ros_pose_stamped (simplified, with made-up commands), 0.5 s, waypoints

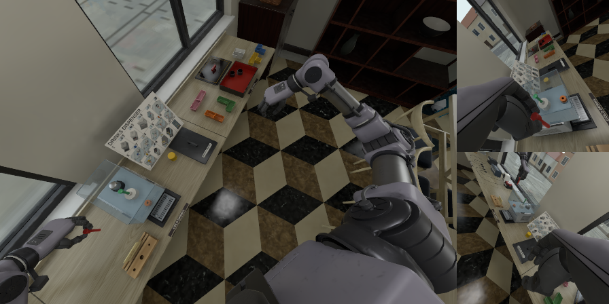R 450 -419 452, 0 0 -100, 47 88 0, 30, tips 15 24 124, 22 69 125, 5 69 125, -11 40 66, -27 37 59. L 453 402 403, 0 2 -100, -75 66 1, 10, tips 15 -31 124, 21 -57 126, 5 -55 125, -12 -42 56, -28 -40 51. Base. Camera 208 -33 997, 32 -22 -92, -57 -82 0
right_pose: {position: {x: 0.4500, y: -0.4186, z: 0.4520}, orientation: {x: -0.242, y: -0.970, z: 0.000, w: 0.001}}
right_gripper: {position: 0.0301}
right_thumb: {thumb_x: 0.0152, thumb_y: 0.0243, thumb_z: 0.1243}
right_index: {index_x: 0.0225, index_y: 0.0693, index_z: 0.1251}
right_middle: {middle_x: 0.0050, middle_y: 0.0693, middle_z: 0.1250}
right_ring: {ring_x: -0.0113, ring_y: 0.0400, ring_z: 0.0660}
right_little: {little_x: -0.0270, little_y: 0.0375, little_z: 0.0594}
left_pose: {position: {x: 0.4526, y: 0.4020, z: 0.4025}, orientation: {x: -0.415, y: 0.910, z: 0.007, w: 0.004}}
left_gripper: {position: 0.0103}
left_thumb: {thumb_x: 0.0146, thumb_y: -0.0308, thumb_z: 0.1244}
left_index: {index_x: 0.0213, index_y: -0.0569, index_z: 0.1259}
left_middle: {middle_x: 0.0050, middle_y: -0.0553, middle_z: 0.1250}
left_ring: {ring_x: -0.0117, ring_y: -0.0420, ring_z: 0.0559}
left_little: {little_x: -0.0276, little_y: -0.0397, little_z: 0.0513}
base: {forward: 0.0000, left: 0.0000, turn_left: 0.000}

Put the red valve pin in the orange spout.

right_pose: {position: {x: 0.4502, y: -0.4193, z: 0.4525}, orientation: {x: -0.242, y: -0.970, z: 0.000, w: 0.000}}
right_thumb: {thumb_x: 0.0151, thumb_y: 0.0244, thumb_z: 0.1243}
right_index: {index_x: 0.0223, index_y: 0.0691, index_z: 0.1254}
right_ring: {ring_x: -0.0114, ring_y: 0.0400, ring_z: 0.0661}
right_little: {little_x: -0.0273, little_y: 0.0374, little_z: 0.0595}
left_pose: {position: {x: 0.4874, y: 0.2932, z: 0.3763}, orientation: {x: -0.320, y: 0.947, z: 0.010, w: 0.003}}
left_gripper: {position: 0.0000}
left_thumb: {thumb_x: 0.0165, thumb_y: -0.0445, thumb_z: 0.1203}
left_index: {index_x: 0.0203, index_y: -0.0480, index_z: 0.1230}
left_middle: {middle_x: 0.0050, middle_y: -0.0496, middle_z: 0.1222}
left_ring: {ring_x: -0.0116, ring_y: -0.0420, ring_z: 0.0558}
left_little: {little_x: -0.0273, little_y: -0.0392, little_z: 0.0520}
